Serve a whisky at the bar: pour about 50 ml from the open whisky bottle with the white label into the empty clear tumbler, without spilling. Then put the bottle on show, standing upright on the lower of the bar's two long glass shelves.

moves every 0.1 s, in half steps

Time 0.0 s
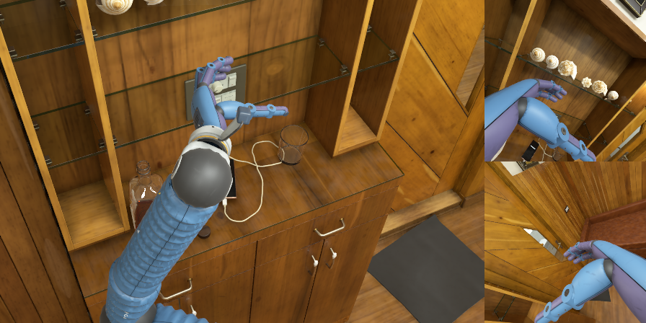C550 R691694439441530575581527552116t515473639i523611642m506611642r489611637e800737350 L510677439568523569570510429116t515527639i523389642m506389642r489389637e453784383

R501498496 L501496496
L499504498500498500500
L495514504500494500500
R503496497 L486532510502488499500
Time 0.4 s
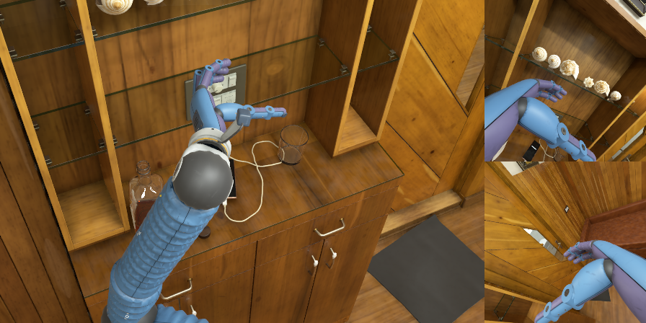C550 R691694439441530575581527552116t515473639i523611642m506611642r489611637e800737350 L509680440566523571572510431116t515527639i523389642m506389642r489389637e453786383

L478548517502482499500
L469566523501476498500
L464576527501470498500
L463584530502468499500
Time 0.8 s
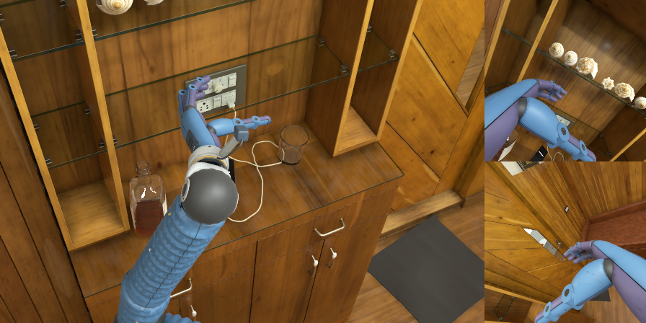C550 R691694439441530575581527552116t515473639i523611642m506611642r489611637e800737350 L501695447552521583583509445116t515527639i523389642m506389642r489388637e456800385

L465586529502466499500e521596492
L464588527501466498500
L466588527501466498500
L468590526502466499500
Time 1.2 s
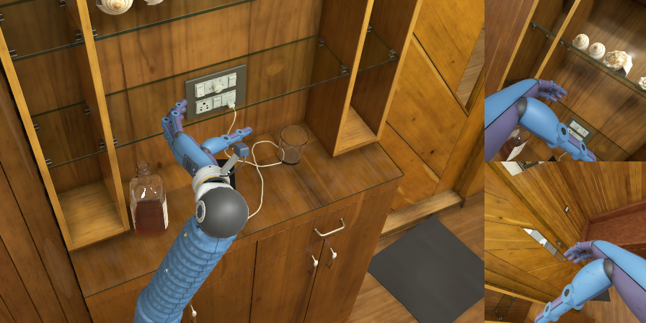C550 R691694439441530575581527552116t515473639i523611642m506611642r489611637e800737350 L492714454531519593594509467116t515527639i523389642m506389642r489388637e461820384

L468590526504464499500e528594469
L467592524503464497500e528588461
L469594522501464498500e528582459
L472594519501464498500e529578456
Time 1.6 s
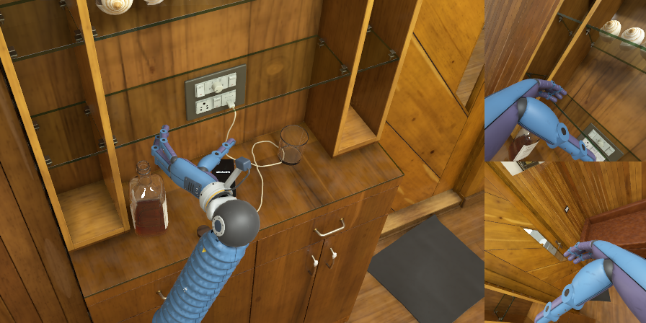C550 R691694439441530575581527552116t515473639i523611642m506611642r489611637e800737350 L484734460506517598599507493116t515527639i523389642m506389642r489388637e467838377

L476594517502464499500e528572452
L477594515504464499500e527564450
L479596512503464497500e526560453
L481594508501464498500e525552455
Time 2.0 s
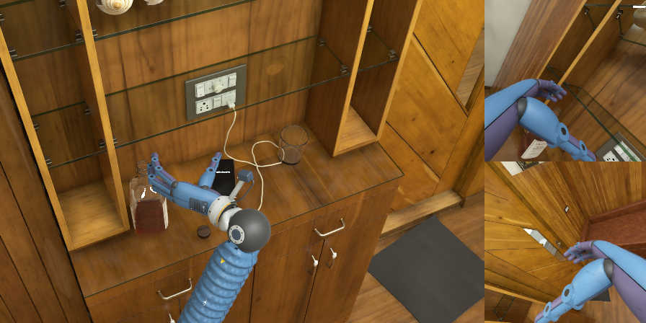C550 R691694439441530575581527552116t515473639i523611642m506611642r489611637e800737350 L477755463480515597598506519116t515527639i523389642m506389642r489388637e472852367

L487594504501464498500e523544458
L491594496503464497500e524542460
L493594492503464497500e523540464
L497592488501464498500e524536468
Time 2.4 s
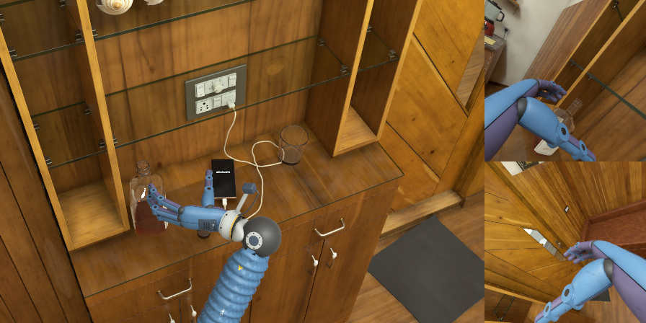C550 R691694439441530575581527552116t515473639i523611642m506611642r489611637e800737351 L474776462456514589590504544116t515527639i523389642m506389642r489388637e477861358

L498594486501464498500e549556484
L498594486501464498500e595588504
L498594486501464498500e632610518
L500582487503468497500e645604520
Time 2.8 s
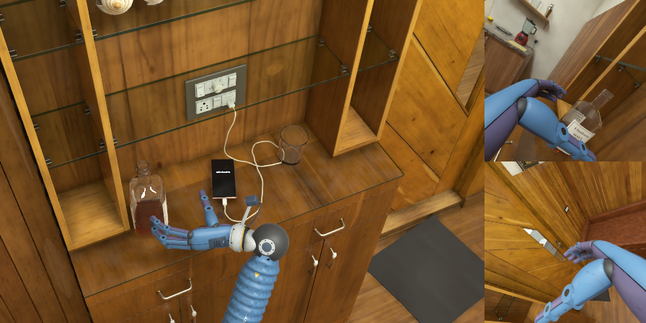C550 R691694439441530575581527552116t515473639i523611642m506611642r489611637e800737351 L472796458435514575575502566116t515527639i523389642m506389642r489388637e495878357

L499574490501472498500e640588517
L500556492502478499500e613562515
L500538494502484499500e579540508
L500520494e545522504
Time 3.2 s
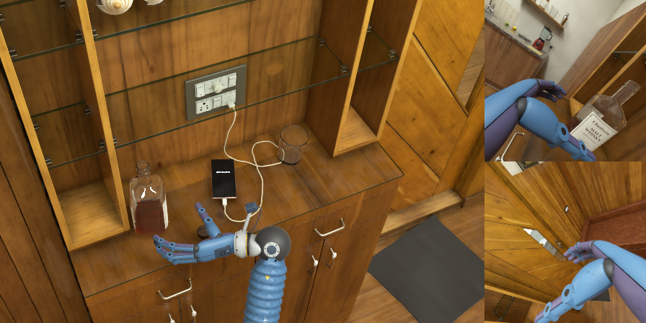C550 R691694439441530575581527552116t515473639i523611642m506611642r489611637e799737351 L472807457426514565566500575116t515527639i523389642m506389642r489388637e518892360

R499496496
L499500496500498500500
hold
L501496498
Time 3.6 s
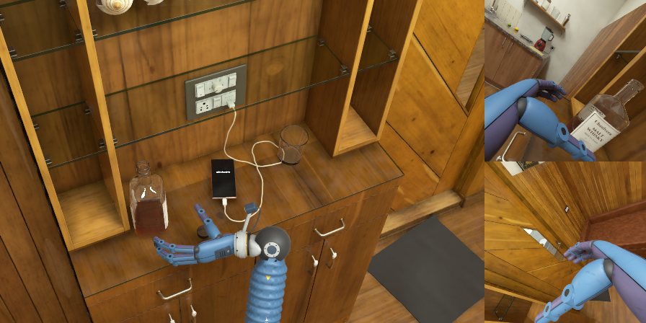C550 R691694439441530575581527552116t515473639i523611642m506611642r489611637e799737351 L471808457425514564565500576116t515527639i523389642m506389642r489388637e521893360

hold
hold
L501494498
L501492496
hold
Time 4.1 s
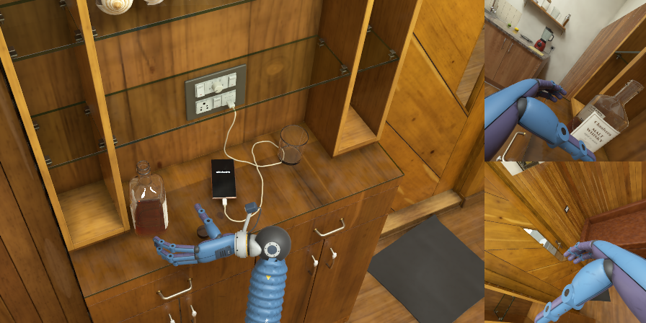C550 R691694439441530575581527552116t515473639i523611642m506611642r489611637e799737351 L471807456425514564565500576116t515527639i523389642m506389642r489388637e521893361

hold
L499496498
L490496509500498500500
L479498521500494500500
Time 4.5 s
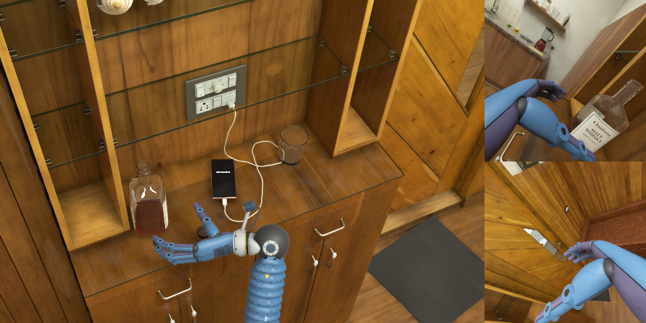C550 R691694439441530575581527552116t515473639i523611642m506611642r489611637e799737351 L471807457424514564564500577116t515527639i523389642m506389642r489388637e520892361

L463502536500492500500e491488532
L451506547500490500500e486482537
L443506548e483482534
L442504544e485484527
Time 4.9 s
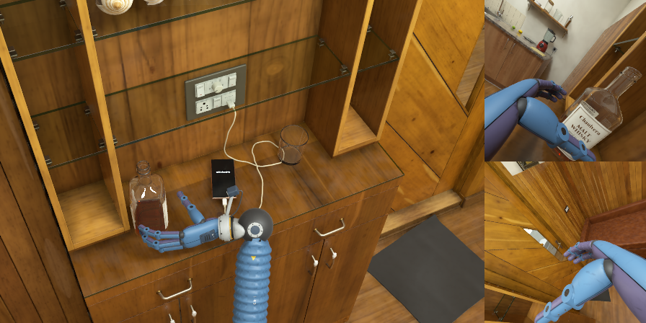C550 R691694439441530575581527552116t515473639i523611642m506611642r489611637e799737351 L459809468421514559560500580116t515527639i523389642m506389642r489388637e518889369

L450504535e485488519
L460502528502500499500e488488516
L469502522
L477500515
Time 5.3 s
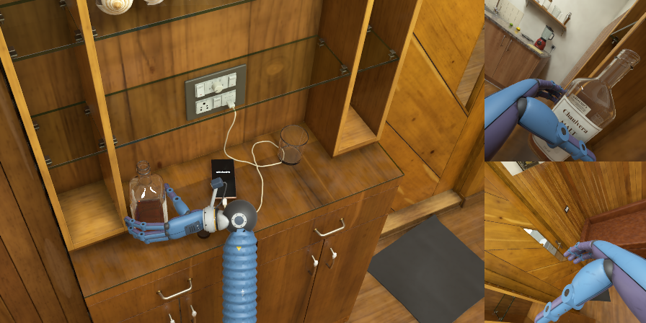C550 R691694439441530575581527552116t515473639i523611642m506611642r489611637e799737351 L451811474420514559559500580116t515527639i523389642m506389642r489388637e515886372

L487498506
hold
L501496498
Lt500499501i500502500m500502500r500502500
Lt500496502i500505500m500505500r500505500
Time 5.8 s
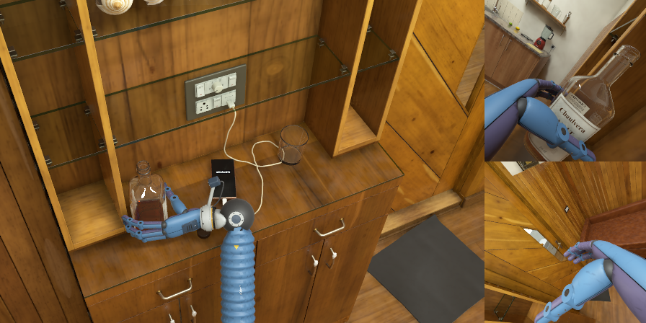C550 R691694439441530575581527552116t515473639i523611642m506611642r489611637e799737351 L450811475421514559560500580116t515526639i523391642m506390642r489390637e515886373

Li500505500m500505500r500505500
Lt500496501i500505500m500505500r500505500
Lt500499500i500505500m500505500r500505500
Li500505500m500505500r500505500
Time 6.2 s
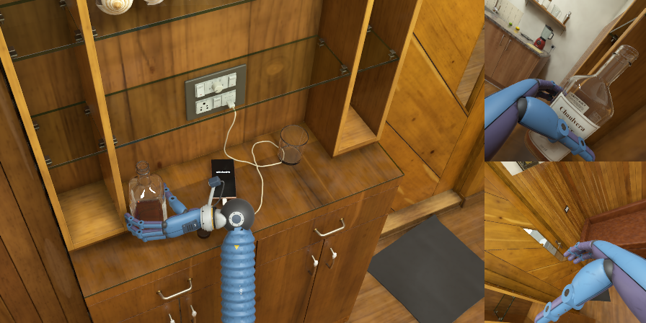C550 R691694439441530575581527552116t515473639i523611642m506611642r489611637e799737351 L450811475421514559560500580112t515525639i523398642m506398642r490397637e515886373

Li500505500m500505500r500505500
Lt500499501i500505500m500505500r500505500
Li500505500m500505500r500505500
Li500505500m500505500r500505500
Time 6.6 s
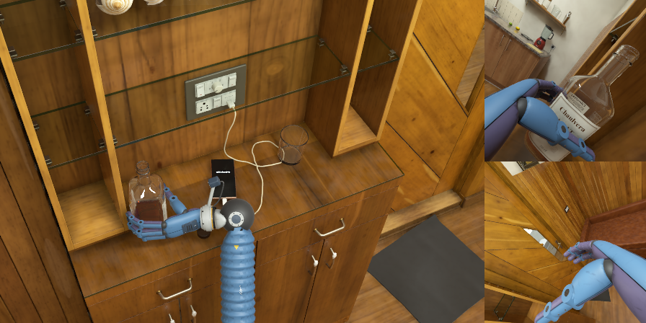C550 R691694439441530575581527552116t515473639i523611642m506611642r489611637e799737351 L450811475421514559560500580105t515524640i523404642m506404642r490404637e515886373

Li500505500m500505500r500505500
Lt500497501i500501500m500501500r500505500
Lt500483505i500508500m500504500r500502500
Lt500468506i499516499m500508499r500504500
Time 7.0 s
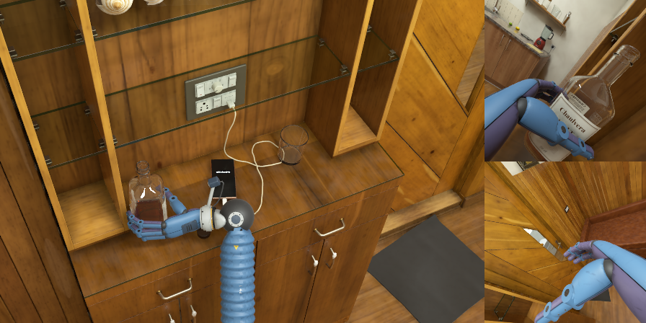C550 R691694439441530575581527552116t515473639i523611642m506611642r489611637e799737351 L450811475421514559560500580097t515518642i523407642m506406642r490406637e515886373

Lt500459505i499523498m500513498r500507500
Lt500464504i498524498m500514498r500508500
Lt501463500i498530496m500519497
hold
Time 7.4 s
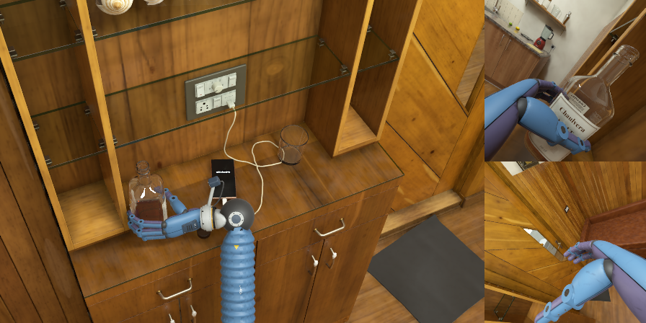C550 R691694439441530575581527552116t515473639i523611642m506611642r489611637e799737351 L449811475421514559560500580088t515510643i523408642m506407642r489407637e515886373

Lm500519498r500508500
Lr500508500
L503490497
L503480497
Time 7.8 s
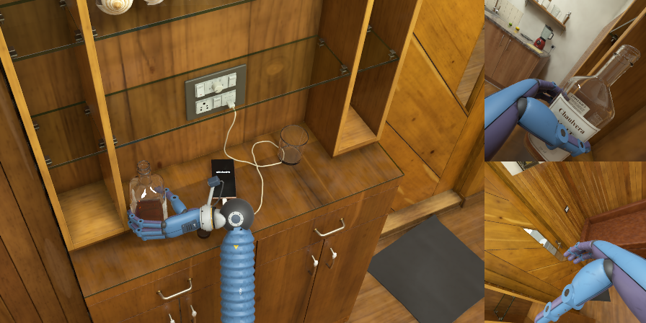C550 R691694439441530575581527552116t515473639i523611642m506611642r489611637e799737351 L449810475421515559560500580087t514511642i523410642m506408642r489408638e515886373

L507466496e491490513
L512456490e488488516
L515456487
L515462487
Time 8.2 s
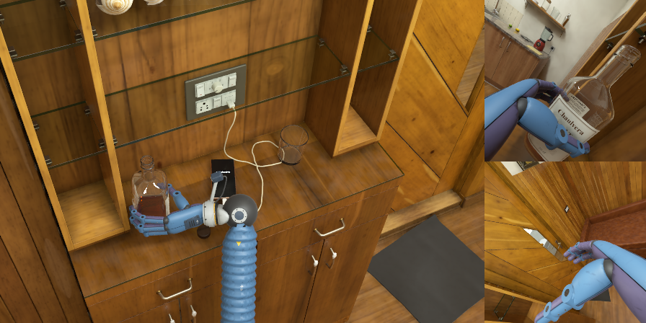C550 R691694439441530575581527552116t515473639i523611642m506611642r489611637e800737351 L452804473421514559560500580087t513512642i522410642m505409642r489408638e513884376

L512472490
L507486494t505464502r501508499
hold
hold
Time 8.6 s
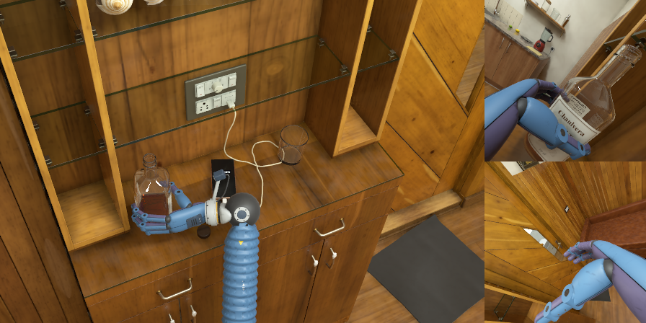C550 R691694439441530575581527552116t515473639i523611642m506611642r489611637e800737351 L453802473421514559560500580087t513514641i522412642m505411642r489410637e513884377

Li499523497m500514498r500508500
L503492497
L512492499495500504500
L521492502489498505500
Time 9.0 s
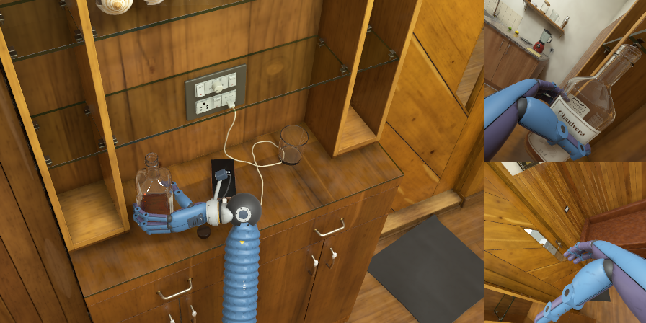C550 R691694439441530575581527552116t515473639i523611642m506611642r489611637e800737350 L454802473420514559560503580087t514514640i522413642m505411642r489411638e513884377

L534492509484498509500e487492500
L546492514480498510500e488492501
L554492515475498514500e518504511
L559492518471498515500e528510517
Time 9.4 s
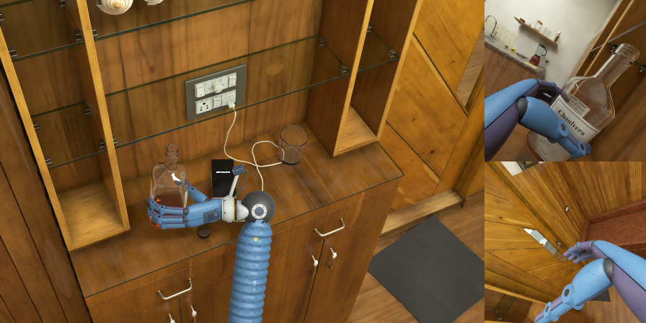C550 R691694439442530575581527552116t515473639i523611642m506611642r489611637e800737350 L464802476418517555557521579087t515513641i522412642m505411642r489411638e513883377

L562492519469498515500e512504513
L562492519469498515500e518506513
L559492518471500515500e536512517
L559494518471500515500
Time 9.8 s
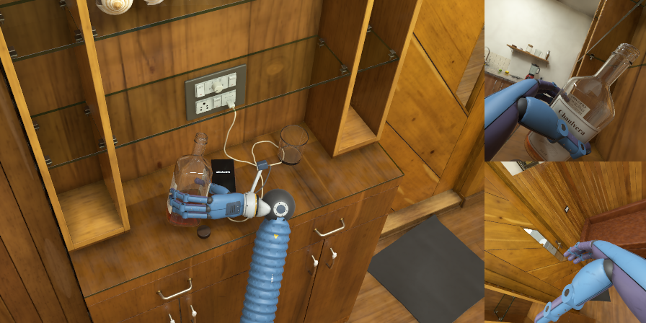C550 R691694439441530575581527552116t515473639i523611642m506611642r489611637e799737351 L476802480415519550553544573087t515513641i522412642m505411642r489411638e518885381

L557494517471498515500
L554492515473498514500
L553492516475498514500
L553492516475500514500
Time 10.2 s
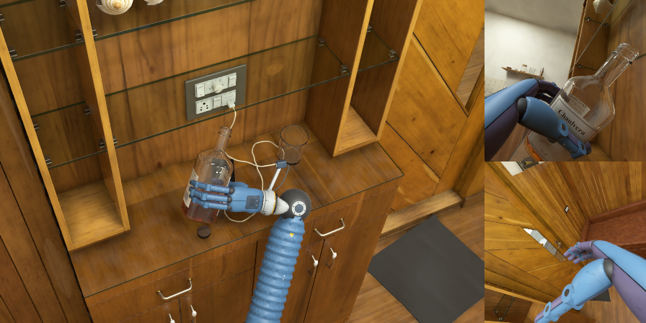C550 R691694439442530575581527552116t515473639i523611642m506611642r489611637e799737351 L487802484412519544545563563087t516513641i522412642m505411642r489411638e518884382

L552494514474500512500e490492509
L552494514474500512500t501463503r501507499
L550494515475498514500
L548492515475498514500
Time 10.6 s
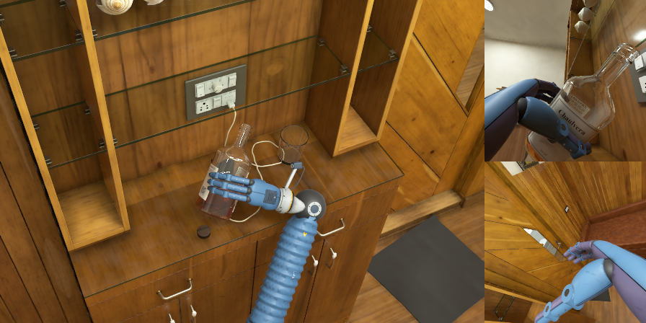C550 R691694439441530575581527552116t515473639i523611642m506611642r489611637e799737351 L497802487410519540539576552087t516513641i522412642m505411642r489411638e516882384

L548492513476498511500
L547494511476500511500
L547494511476500511500t500463503e497492511
L546494514476500511500
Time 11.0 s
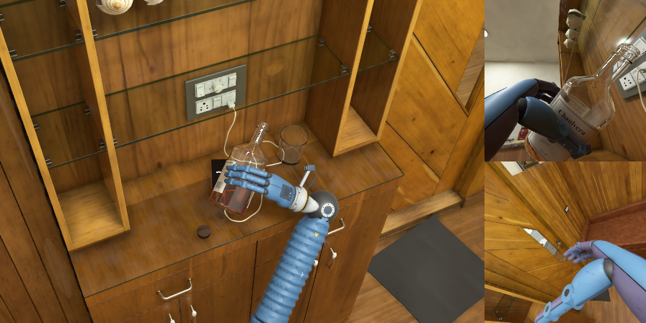C550 R691694439441530575581527552116t515473639i523611642m506611642r489611637e799737351 L507802491408518536531588536087t516513641i522412642m505411642r489411638e516881387

L546492514476498511500
L548494513477498513500
L548494513477500513500
L546494514478500511500
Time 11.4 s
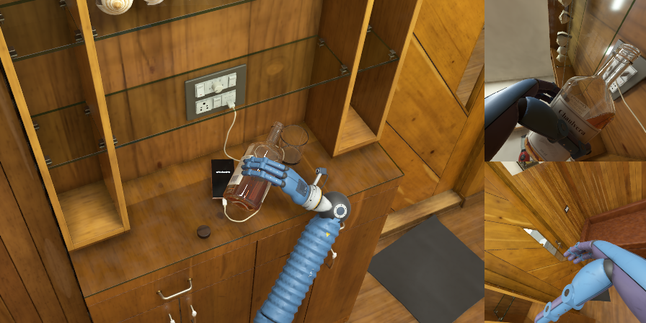C550 R691694439441530575581527552116t515473639i523611642m506611642r489611637e799737351 L517802494406515532522595520087t516513641i522412642m505411642r489411638e517880390

L545492512478500511500t499463503
L545494512478500511500e504494515
L534494509484500509500
L522494504489500505500
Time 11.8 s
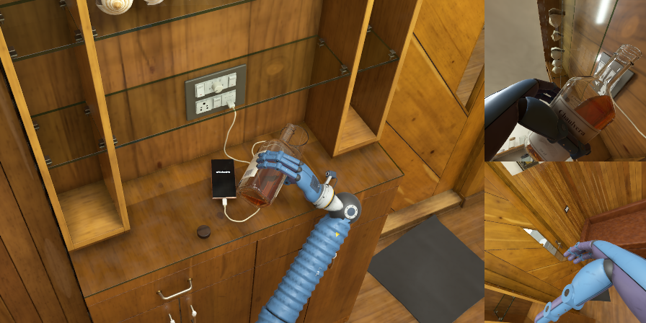C550 R691694439441530575581527552116t515473639i523611642m506611642r489611637e799737351 L525801497405512529515599507087t515513641i523412642m506411642r489411638e518879392

L513494500
L506492498498500501500t501458501i499524496r500506499
L501492498
hold
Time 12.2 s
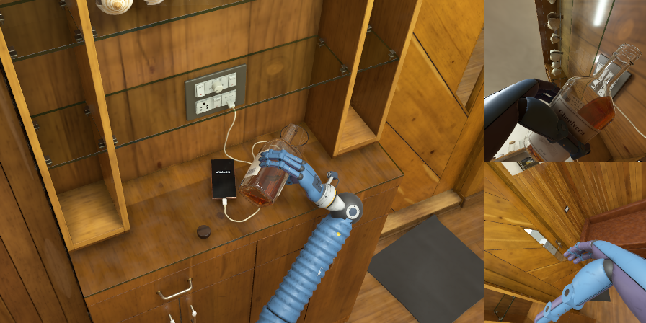C550 R691694439441530575581527552116t515473639i523611642m506611642r489611637e799737351 L526802497405512529514599506086t515513640i523412642m506411642r489410637e519879393

hold
hold
hold
L496490499493506504500
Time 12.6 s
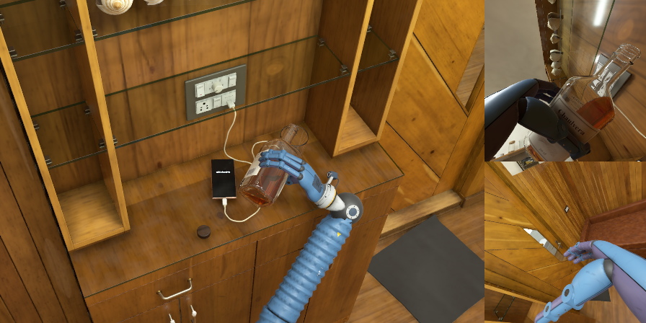C550 R691694439441530575581527552116t515473639i523611642m506611642r489611637e799737351 L526802497405512529514599505086t515512640i523412642m506411642r489410637e519879393

L488488501483512507500
L489488499480510510500
L498488499480506510500
L504478499481502512500
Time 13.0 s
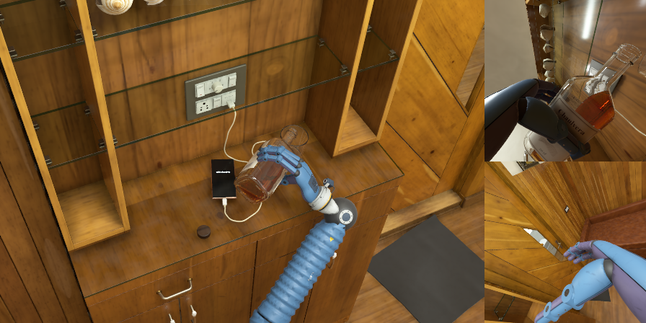C550 R691694439442530575581527552116t515473639i523611642m506611642r489611637e799737351 L524800498406510533507599490086t515512640i523412642m506410642r489410637e512877389

L506470500480500510500
L504468501484500509500e482482511
L502472501488500508500
L502482499493500504500
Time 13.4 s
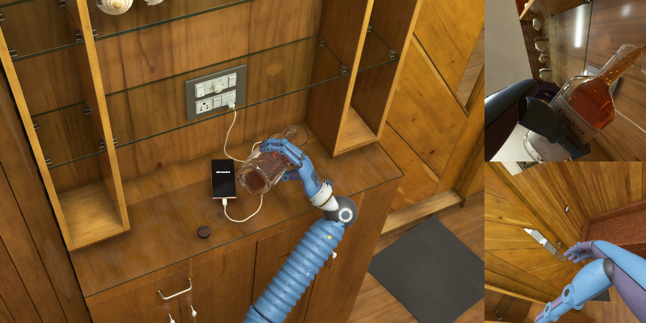C550 R691694439441530575581527552116t515473639i523611642m506611642r489611637e799737351 L524795499406507532500598479086t515512640i523412642m506410642r489410637e508874390

hold
hold
hold
L501492496
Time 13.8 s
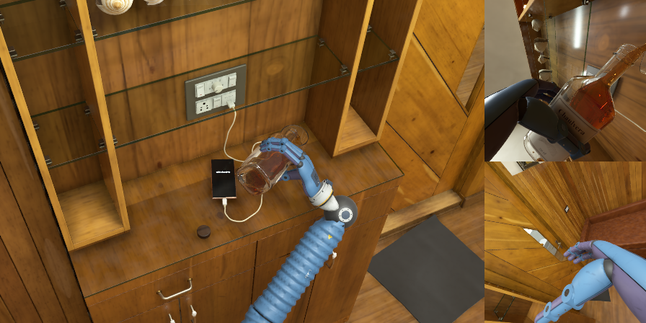C550 R691694439441530575581527552116t515473639i523611642m506611642r489611637e799737351 L524795499406507532500598478086t515512640i523412642m506410642r489410637e508873391

hold
hold
hold
L501504496507500496500
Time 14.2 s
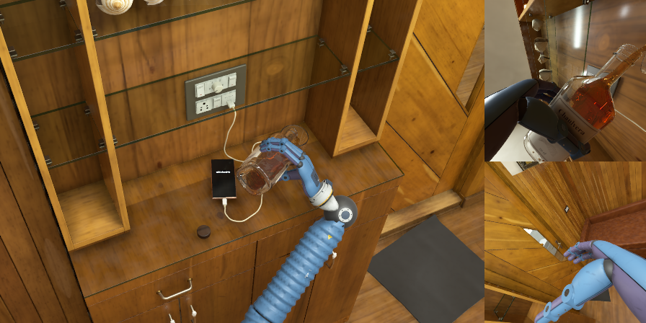C550 R691694439441530575581527552116t515473639i523611642m506611642r489611637e799737351 L524795499406507532500598479086t515512640i523412642m506410642r489410637e508873391

L500514494514500492500
L500520492523500487500
L500518492530500483500
L500516494534500482500
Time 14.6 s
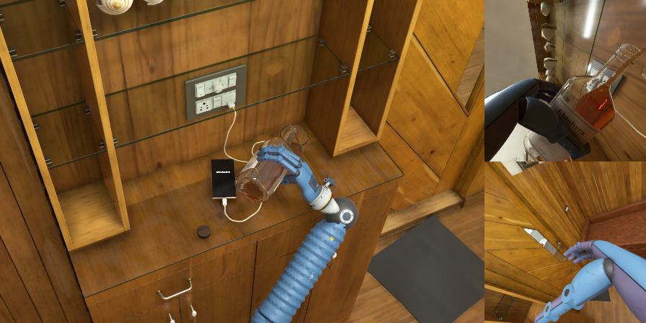C550 R691694439441530575581527552116t515473639i523611642m506611642r489611637e799737351 L524801498407511534510599497086t515512640i523412642m506410642r489410637e512877389

L501512498532500480500e539516512
L502506501519500474500e545514520
L506502505505504467500
L508502506498506465500
